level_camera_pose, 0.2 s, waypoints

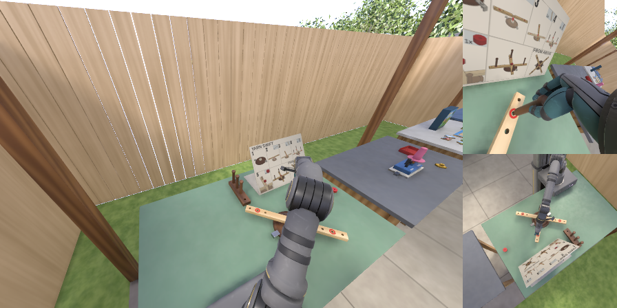R 347 574 610, 0 100 0, 56 0 83, 11, tips 12 27 104, 18 49 105, 3 51 105. Base. Camera 727, 0 55 84, 100 0 0
R587644402500600500556500583011t500500500i500500500m500500500 B500500500

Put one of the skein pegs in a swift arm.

R587646402500600500556501583000t501509498i500494498m500497499
